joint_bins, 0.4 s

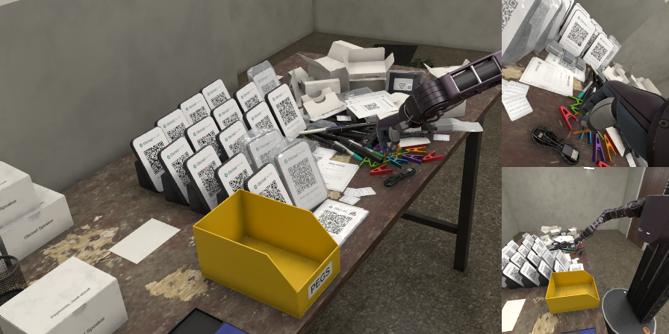R joints 45 69 -75 108 -158 55 -99, 481 -325 828, 8 -2 -100, 95 -31 8, 0, tips 13 32 104, 14 44 105, 6 37 56, -8 34 50, -18 34 46. Torso joints 677. Camera -38 801 1521, 56 -66 -50, -80 -60 -10

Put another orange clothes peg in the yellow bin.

144 116 133 154 139 167 121 1 128 128 128 128 128 128 128 128 128 128 128 128 128 128 128 128
